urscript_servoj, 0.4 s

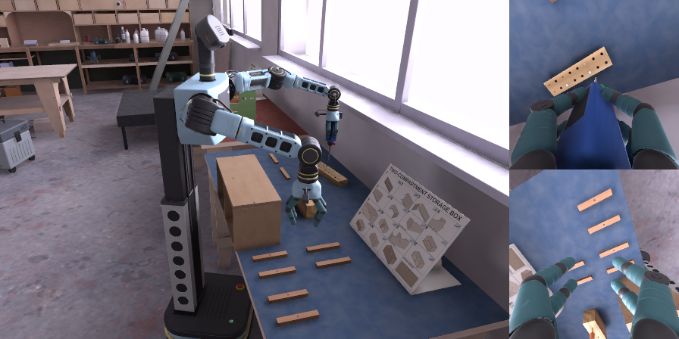R joints -41 114 23 86 -70 71 7, 467 -478 1115, 0 0 -100, -100 2 0, 50, tips 19 -34 131, 19 33 131, -19 33 131, -19 -33 131. L joints 95 45 -117 49 -70 73 93, 583 430 1058, 1 -3 -100, -4 100 -3, 17, tips 20 16 129, 19 -17 130, -19 -17 130, -19 17 130. Torso joints 861. Base. Camera 458 -1442 1735, -13 89 -43, 99 15 -1
servoj([-0.7108, 1.9934, 0.3933, 1.5081, -1.2171, 1.2408, 0.1256]) # right
rq_move(140) # right
set_thumb([0.019, -0.034, 0.131]) # right
set_index([0.019, 0.033, 0.131]) # right
set_middle([-0.019, 0.033, 0.131]) # right
set_ring([-0.019, -0.033, 0.131]) # right
servoj([1.6533, 0.7929, -2.0453, 0.8622, -1.2136, 1.2814, 1.6151]) # left
rq_move(217) # left
set_thumb([0.020, 0.016, 0.129]) # left
set_index([0.019, -0.017, 0.130]) # left
set_middle([-0.019, -0.017, 0.130]) # left
set_ring([-0.019, 0.017, 0.130]) # left
set_torso([0.861])
set_base([0.000, 0.000, 0.0000])

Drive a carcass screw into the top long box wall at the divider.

servoj([-0.7344, 2.0001, 0.4008, 1.4814, -1.2026, 1.2347, 0.1040]) # right
rq_move(139) # right
set_thumb([0.019, -0.033, 0.131]) # right
set_middle([-0.019, 0.034, 0.132]) # right
set_ring([-0.019, -0.034, 0.131]) # right
servoj([1.6557, 0.7818, -2.0461, 0.8594, -1.2151, 1.2858, 1.6242]) # left
rq_move(250) # left
set_thumb([0.018, -0.023, 0.101]) # left
set_index([0.020, 0.035, 0.074]) # left
set_middle([-0.018, 0.035, 0.074]) # left
set_ring([-0.018, -0.034, 0.076]) # left
set_base([0.006, -0.015, 0.0019])
